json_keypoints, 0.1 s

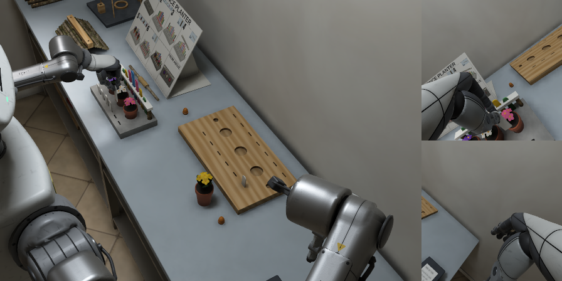R 495 -458 515, 0 0 -100, 100 0 0, 104, tips 9 -10 133, 25 112 135, 7 113 135, -11 113 131. L 546 494 181, 14 -2 -99, -98 12 -14, 0, tips 18 -44 133, 18 -56 135, 7 -48 68, -11 -47 60. Base. Camera -15 -723 1327, 43 53 -73, 79 -61 2
{"right": {"points": [495.5, -458.5, 635.2, 433.4, -458.2, 515.3, 557.1, -458.2, 515.1], "thumb": [8.8, -10.0, 133.1], "index": [24.9, 112.2, 134.9], "middle": [6.5, 112.7, 135.3], "ring": [-11.4, 113.1, 131.4]}, "left": {"points": [528.9, 496.8, 299.6, 536.3, 495.5, 179.5, 555.9, 493.0, 182.4], "thumb": [17.6, -44.3, 133.1], "index": [18.0, -56.4, 135.2], "middle": [6.7, -48.3, 68.1], "ring": [-11.1, -47.0, 60.3]}, "base": [0.0, 0.0, 0.000]}

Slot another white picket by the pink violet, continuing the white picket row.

{"right": {"points": [495.5, -458.1, 635.3, 433.5, -457.9, 515.3, 557.2, -458.0, 515.2]}, "left": {"points": [520.4, 516.4, 262.2, 527.6, 515.5, 142.0, 547.3, 513.0, 144.8], "thumb": [22.1, -83.3, 110.1], "index": [27.3, -15.5, 107.3], "middle": [6.7, -47.7, 68.4], "ring": [-11.1, -46.4, 60.2]}, "base": [0.1, 0.0, 0.000]}
